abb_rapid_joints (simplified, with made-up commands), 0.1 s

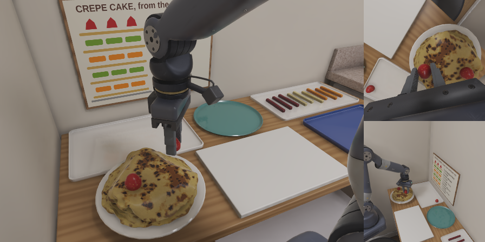R joints -2 20 103 0 58 -33, 423 10 127, 0 0 -100, -57 82 0, 30. Torso joints 507. Base. Camera 107 256 437, 64 -55 -53, -65 -76 -1
MoveAbsJ [-1.6,19.7,102.7,-0.3,57.6,-32.7], v10, fine, tool0;
g_MoveTo 30.0;
Set_torso [507.4];
Set_base [0.0,0.0,0.0];

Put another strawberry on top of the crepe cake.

MoveAbsJ [-6.4,16.6,107.9,0.1,55.7,-28.2], v300, fine, tool0;
g_MoveTo 28.8;
Set_base [0.1,-0.1,0.0];
